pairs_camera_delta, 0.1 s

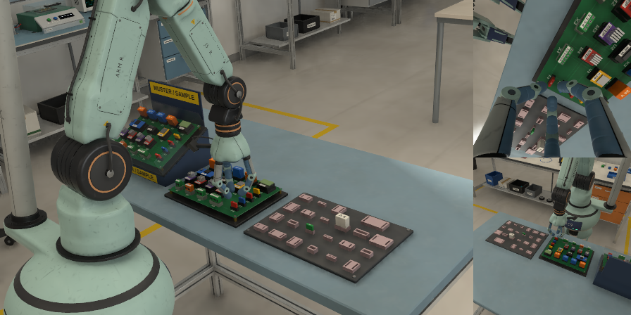R -7 79 1415, 8 91 40, 69 -34 64, 20, tips 0 -18 147, 16 9 147, -16 9 146. Base. Camera 740, -9 -90 -43

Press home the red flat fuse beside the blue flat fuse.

position x=-1 y=-6 z=-3 grip=+29 thumb thumb_x=+0 thumb_y=-18 thumb_z=+0 index index_x=+16 index_y=+9 index_z=+0 middle middle_x=-16 middle_y=+9 middle_z=+1 | base forward=+0 left=+0 turn_left=+0.0
